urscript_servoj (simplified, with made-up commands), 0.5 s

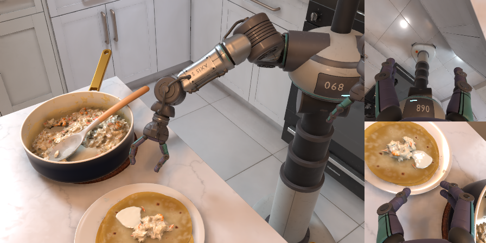R joints 128 4 -52 90 -87 40 163, 417 -438 87, 62 -23 -75, 0 -96 29, 44, tips 0 -28 96, 8 27 96, -8 27 96. L joints 128 5 80 71 128 97 -26, 326 -5 198, 0 0 -100, 0 -100 0, 83, tips 0 50 96, 8 -49 97, -8 -49 97. Torso joints 309. Camera 1002 -244 719, -76 -14 -64, -18 98 0
right: servoj([2.2327, 0.0723, -0.9144, 1.5677, -1.5107, 0.6896, 2.8489])
right: rq_move(121)
right: set_thumb([0.000, -0.028, 0.096])
right: set_index([0.008, 0.027, 0.096])
right: set_middle([-0.008, 0.027, 0.096])
left: servoj([2.2394, 0.0952, 1.3881, 1.2311, 2.2330, 1.6969, -0.4543])
left: rq_move(0)
left: set_thumb([0.000, 0.050, 0.096])
left: set_index([0.008, -0.049, 0.097])
left: set_middle([-0.008, -0.049, 0.097])
set_torso([0.309])

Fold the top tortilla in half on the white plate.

right: servoj([2.1934, 0.0512, -0.7892, 1.4894, -1.1616, 0.4800, 2.2179])
right: set_thumb([0.000, -0.027, 0.096])
right: set_middle([-0.008, 0.028, 0.096])
left: servoj([2.2397, 0.0946, 1.3884, 1.2290, 2.2333, 1.6983, -0.4554])
